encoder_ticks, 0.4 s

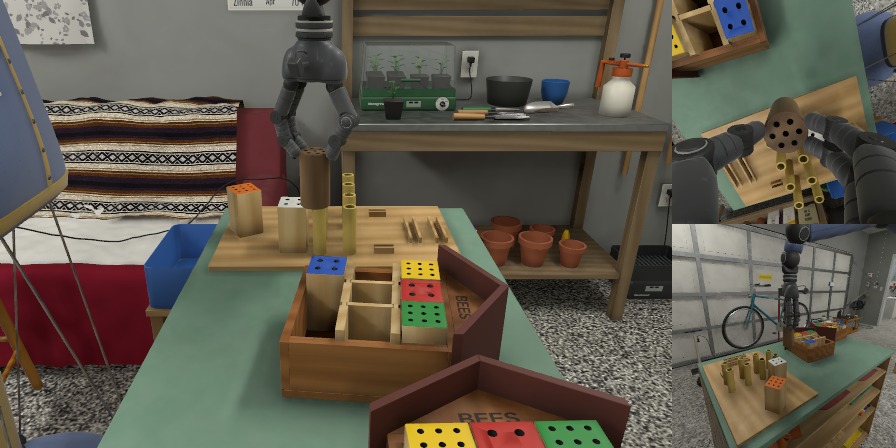R joints 124 22 -115 110 -69 26 21, 695 -34 1082, -1 0 -100, -90 43 1, 43, tips 0 -33 176, 15 32 178, -15 34 178. Torso joints 662. Base. Camera 719 -958 1319, 1 92 -38, 100 -1 0
3460,2302,744,3300,1258,2344,2285,43,0,-33,176,15,32,178,-15,34,178,662,0,0,2048

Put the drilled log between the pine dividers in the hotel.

3470,2385,703,3285,1230,2333,2305,28,0,-6,166,15,11,172,-15,11,171,662,0,0,2048
